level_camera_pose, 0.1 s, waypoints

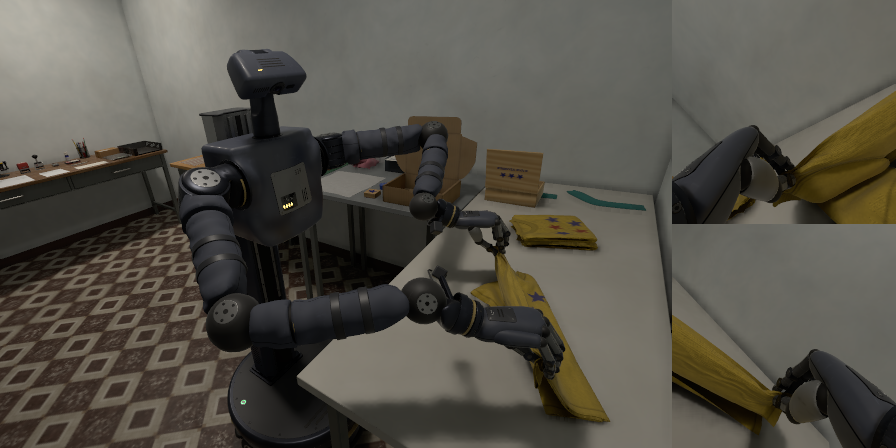R 305 459 412, 53 84 -13, 82 -54 -19, 0, tips 16 39 124, 24 52 126, 4 51 126, -12 47 121, -28 49 109. L 387 459 764, 53 84 -12, -82 54 20, 1, tips 14 -35 125, 21 -50 126, 4 -52 126, -12 -48 122, -27 -49 110. Base. Camera 561, -3 42 91, 100 8 0
R576615353553584487582446481000t500500500i500500500m500500500r500500500l500500500 L597615441553584488418554520001t500500500i500500500m500500500r500500500l500500500 B500500500

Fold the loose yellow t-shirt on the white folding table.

R582607352553584487581445481000t503530485i496480491m501490495 L602607440547588489415548520000t505466484i498520491m501510495
